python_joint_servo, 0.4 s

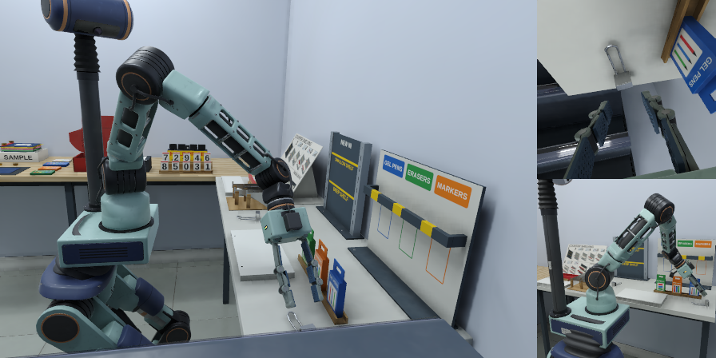R joints 72 39 55 116 -94 58 119, 448 -388 90, 13 -64 -75, 98 19 1, 52. Torso joints 271. Base. Camera 233 -978 505, 20 94 -26, 98 -20 5
arm.servo_j([1.258, 0.680, 0.955, 2.017, -1.645, 1.007, 2.078])
arm.gripper.move(0.052)
torso.move(0.271)
base.move(0.000, 0.000, 0.000)

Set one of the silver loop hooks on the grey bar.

arm.servo_j([1.227, 0.790, 0.894, 1.997, -1.766, 1.010, 2.136])
